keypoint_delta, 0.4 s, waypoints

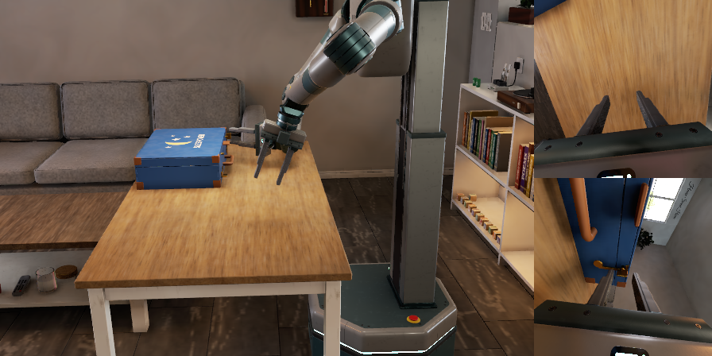R -153 596 2341, -87 0 49, 0 -100 0, 42. L -11 565 1700, -34 94 -1, 94 34 1, 60. Base. Camera 701, -1 32 95, 100 2 0

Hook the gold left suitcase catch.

R527498487499500499500500499 L500500500 B500500500
